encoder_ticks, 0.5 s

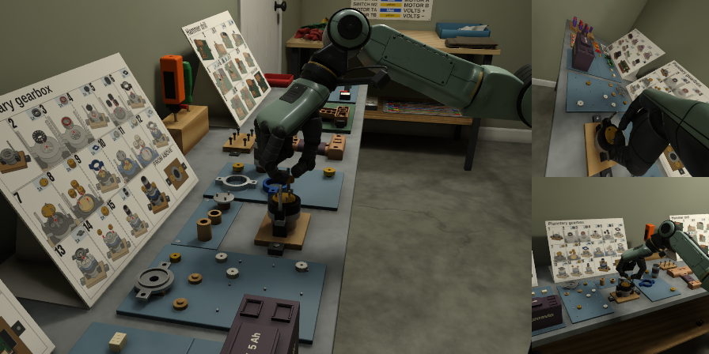R joints 21 4 108 28 -83 -43, 563 -69 89, 5 3 -100, 90 43 6, 2, tips 23 41 129, 24 68 131, 8 54 76, -14 52 68. Torso joints 766. Camera 754 659 437, -19 -89 -42, -98 21 0
2292,2090,3279,2371,1109,1559,2,23,41,129,24,68,131,8,54,76,-14,52,68,766

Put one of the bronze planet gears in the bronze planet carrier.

2293,2084,3261,2370,1130,1543,0,23,46,126,25,64,128,8,53,76,-14,51,68,766
